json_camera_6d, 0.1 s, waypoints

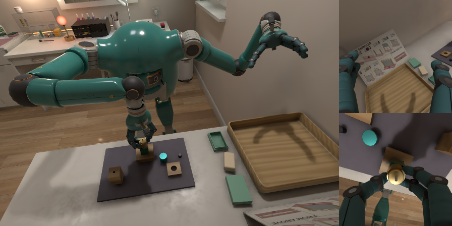R -102 108 657, 3 77 64, -86 34 -38, 18, tips 0 -19 144, 12 20 146, -12 13 145. L 353 -181 571, -23 81 -54, -83 12 54, 126, tips 0 75 145, 12 -74 147, -12 -74 147. Base. Camera 604, -6 -74 -67
{"right": {"position": [-0.102, 0.108, 0.657], "rotation": [0.510, 0.537, -0.672, -0.860, 0.341, -0.380], "gripper": 0.018, "thumb": [0.000, -0.019, 0.144], "index": [0.012, 0.020, 0.146], "middle": [-0.012, 0.013, 0.145]}, "left": {"position": [0.353, -0.181, 0.571], "rotation": [-0.500, -0.575, -0.647, -0.835, 0.122, 0.537], "gripper": 0.126, "thumb": [0.000, 0.075, 0.145], "index": [0.012, -0.074, 0.147], "middle": [-0.012, -0.074, 0.147]}, "base": [0.000, 0.000, 0.000]}

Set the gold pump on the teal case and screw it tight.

{"right": {"position": [-0.102, 0.109, 0.657], "rotation": [0.505, 0.538, -0.675, -0.863, 0.340, -0.375], "gripper": 0.003, "thumb": [0.000, -0.001, 0.137], "index": [0.012, 0.002, 0.139], "middle": [-0.012, 0.003, 0.141]}, "left": {"position": [0.353, -0.181, 0.571], "rotation": [-0.500, -0.575, -0.647, -0.835, 0.122, 0.537], "gripper": 0.126, "thumb": [0.000, 0.075, 0.145], "index": [0.012, -0.074, 0.147], "middle": [-0.012, -0.074, 0.147]}, "base": [0.000, 0.001, 0.001]}
